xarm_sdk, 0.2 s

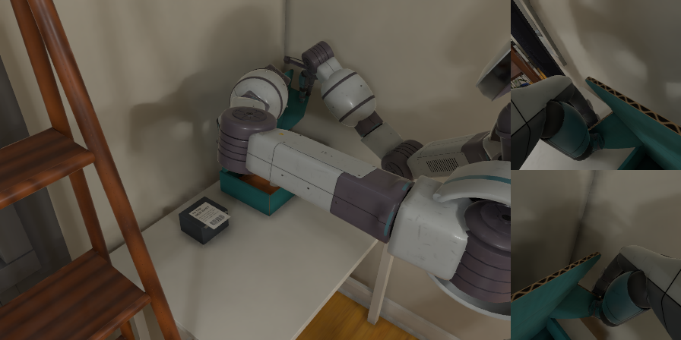R 882 -454 261, 18 6 -98, 45 -89 3, 0, tips 21 52 152, 30 69 154, 6 75 154. L 868 -52 250, 17 -6 -98, -36 -93 -1, 0, tips 21 -47 153, 30 -65 154, 5 -68 154. Base. Camera 7 776 999, 55 -60 -58, -74 -67 -1
right.set_servo_cartesian([882.1, -454.1, 260.5, 178.3, -11.0, 26.9])
right.set_gripper_position(0)
right.move_thumb(21.3, 51.9, 152.4)
right.move_index(30.1, 69.1, 154.0)
right.move_middle(6.2, 74.9, 154.0)
left.set_servo_cartesian([867.6, -51.7, 250.4, -179.7, -10.4, -21.0])
left.set_gripper_position(0)
left.move_thumb(21.5, -47.0, 152.7)
left.move_index(29.6, -65.2, 153.9)
left.move_middle(5.4, -68.1, 154.0)
base.move(0.0, 0.0, 0.0)

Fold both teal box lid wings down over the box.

right.set_servo_cartesian([879.5, -449.2, 256.5, 180.5, -11.4, 22.5])
right.set_gripper_position(2)
right.move_thumb(25.9, 60.0, 150.0)
right.move_index(29.4, 61.7, 151.4)
right.move_middle(6.3, 72.0, 152.9)
left.set_servo_cartesian([865.2, -55.5, 245.4, -181.8, -10.9, -16.6])
left.set_gripper_position(2)
left.move_thumb(24.9, -55.6, 150.3)
left.move_index(29.2, -61.8, 152.3)
left.move_middle(6.2, -63.7, 152.3)
base.move(0.1, 0.0, 0.0)
